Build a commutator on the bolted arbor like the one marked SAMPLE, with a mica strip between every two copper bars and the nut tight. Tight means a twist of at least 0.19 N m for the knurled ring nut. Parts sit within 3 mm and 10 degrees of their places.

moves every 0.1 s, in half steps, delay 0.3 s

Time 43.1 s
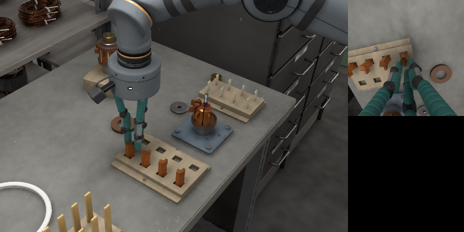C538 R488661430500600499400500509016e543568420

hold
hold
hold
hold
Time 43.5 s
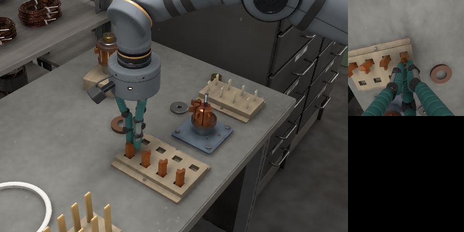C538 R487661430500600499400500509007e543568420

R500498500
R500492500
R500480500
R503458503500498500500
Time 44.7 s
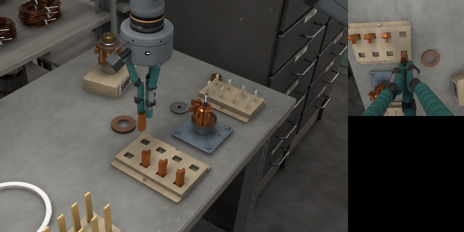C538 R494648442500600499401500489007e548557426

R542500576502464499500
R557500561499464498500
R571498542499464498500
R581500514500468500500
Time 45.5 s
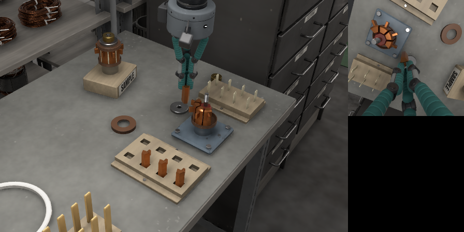C538 R517648467499600500420499440006e561546442

hold
hold
hold
R499500498
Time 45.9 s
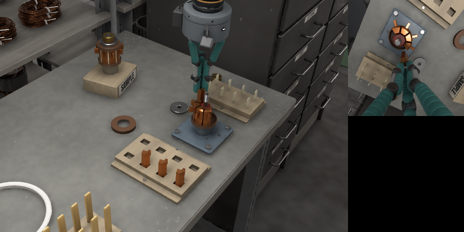C538 R523648466500600500423500436007e566542440

R500500496
R503498490
R505498485
R503502481
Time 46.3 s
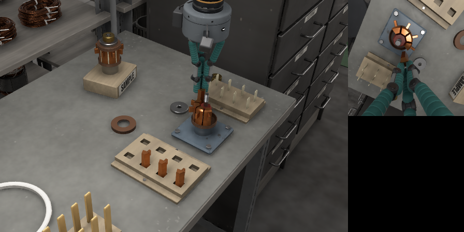C538 R523649465501600499423500436007e566542440

R502506484
R501510491
R500514496
R499512498498498501500
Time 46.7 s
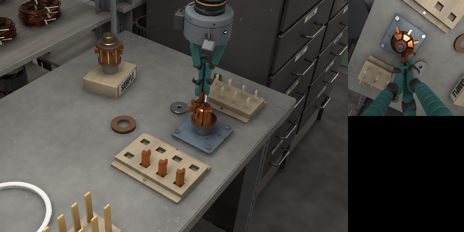C538 R524649462501600500423500436007e566541438

R500508500498498501514
R502504499500500500506
hold
hold
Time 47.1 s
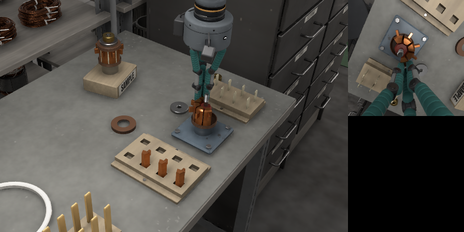C538 R524651461500600499424500436007e565542438

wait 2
R499498503
R500492504
R500476504
R497460499500502500500
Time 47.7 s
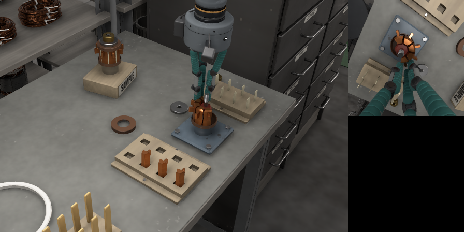C538 R524652461501600499423500436013e565542438

R487458490500506500500
R472464479500516500503
R449482454500532500500
R430502429500548500500
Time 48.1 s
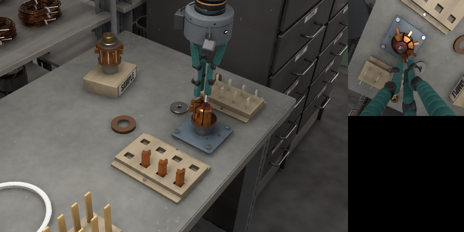C538 R524647462500600499423500436013e567540437

R424528404500558500500
R425546390500562500500
R433554389500560500500
R442552401501556502500
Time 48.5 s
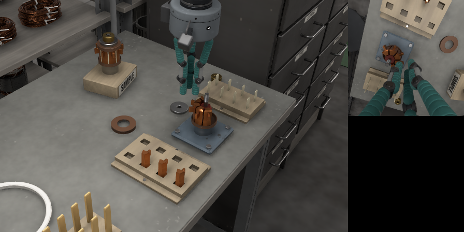C538 R516642455500600499413500450016e562542431

R460536428502540504500
R476518458502522504500
R489506485499510503500
R497502497
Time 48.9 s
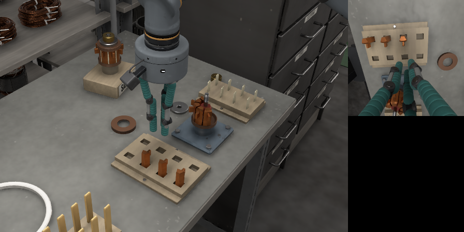C538 R501652432502600499400502493016e551553418

hold
hold
R500504500
R500510500
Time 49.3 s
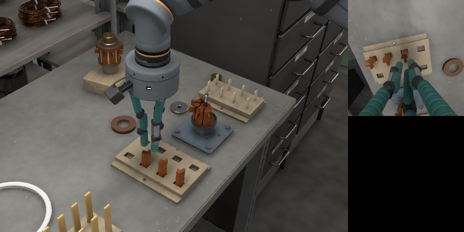C538 R496656424501600499400501509016e549556415

R500518500
R499524498
R499520498
R500512500501500502484
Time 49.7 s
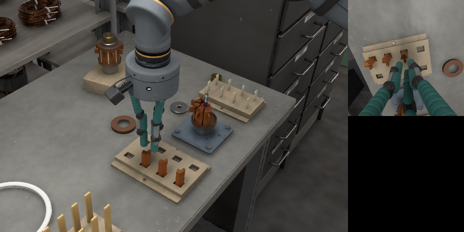C538 R496656424500600499400500509016e549556415

R501506502
hold
hold
hold
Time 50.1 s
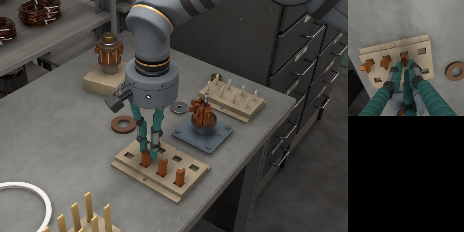C538 R496661424500600499400500509016e548558415

hold
R500498500
R500490500
R501478502
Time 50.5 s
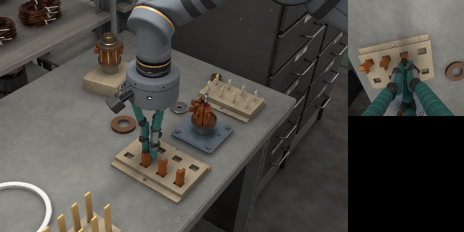C538 R496661424500600499400500509007e548558415

R505448507
R513420516
R533408543499500498500
R552414569
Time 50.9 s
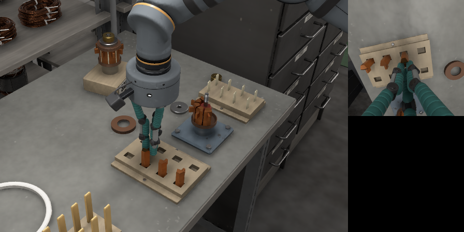C538 R496659424500600500400500509007e549557415

R565440596
R575468610
R580488610
R582498605
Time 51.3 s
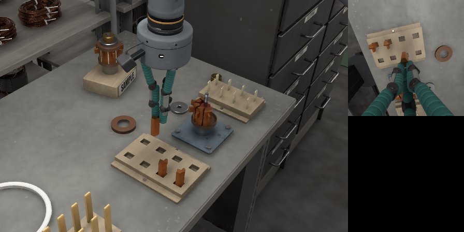C538 R502641432499600500400499509007e557545419

R589502580501500497500
R589504554e547476513
R569514526
R543528504
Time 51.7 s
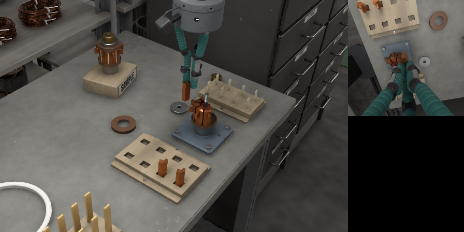C538 R519636456499600499400499509007e568538431

R517544500
R504550498
R500540500
R500522500
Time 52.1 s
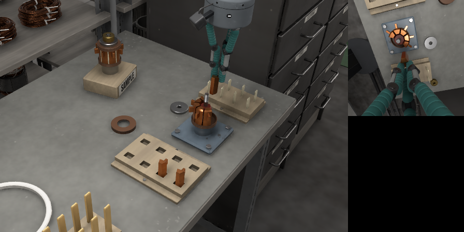C538 R534640463499600499400500509007e575535434

hold
hold
R500500500
hold
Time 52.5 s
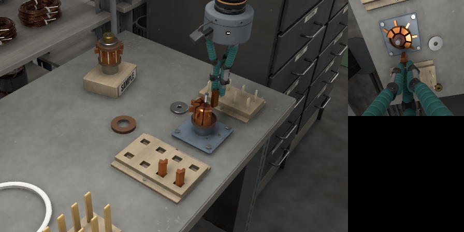C538 R534648463501600499400501509006e572538435

hold
R499500498
R498500494498498501500
R494500490
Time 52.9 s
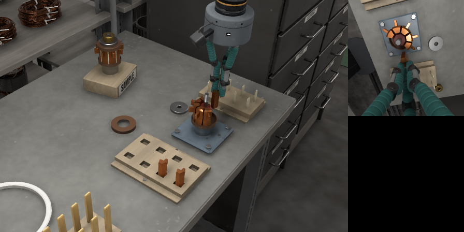C538 R534648463500600500400500509006e572538435

R491500489
R489502485
R490504487
R494510491
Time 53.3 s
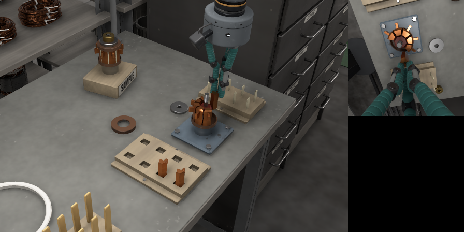C538 R533648462500600499400500508006e572538435

R497516497
R500514500
R500508500500500500514
R500502500500500500506
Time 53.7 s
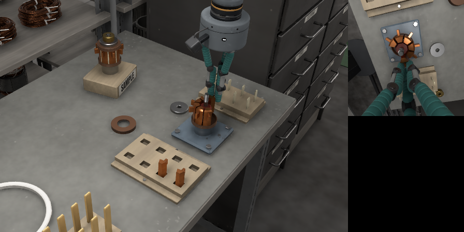C538 R532650459500600499400500508006e570539434

hold
R500500500
hold
hold
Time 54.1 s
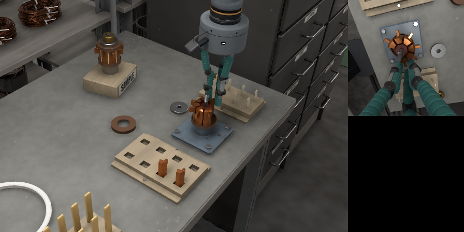C538 R532652459500600499400500508014e569540434

R501498502
R502492504
R503472501
R500448496
R488430481
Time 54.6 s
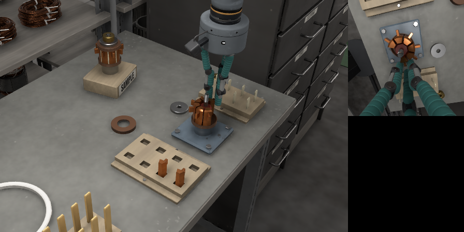C538 R532651460500600499400500508013e569539434

R476430462500500500503
R457460431
R439496404
R428540387501502497500
